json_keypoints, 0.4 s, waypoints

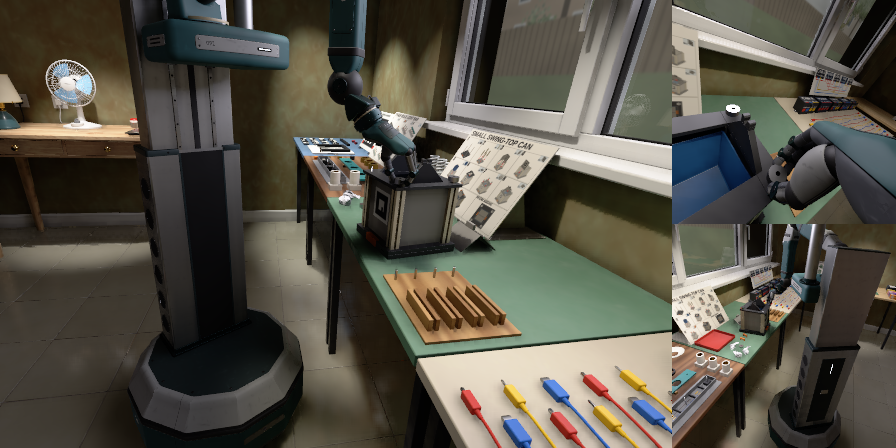R 480 254 903, -3 31 -95, 100 9 0, 17, tips 13 28 124, 24 61 125, 6 60 123. Base. Camera 959 -397 1095, -68 64 -36, 67 74 5
{"arm": {"points": [483.2, 216.4, 1016.6, 461.3, 252.5, 902.7, 498.3, 255.8, 902.7], "thumb": [13.3, 28.5, 124.2], "index": [23.7, 61.5, 125.0], "middle": [6.1, 59.8, 123.2]}, "base": [0.0, 0.0, 0.000]}

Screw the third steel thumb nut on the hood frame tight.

{"arm": {"points": [485.4, 217.8, 1016.4, 471.1, 255.0, 902.6, 493.4, 256.9, 902.6], "thumb": [15.4, 33.4, 123.2], "index": [23.6, 59.5, 124.0], "middle": [6.1, 58.8, 123.3]}}
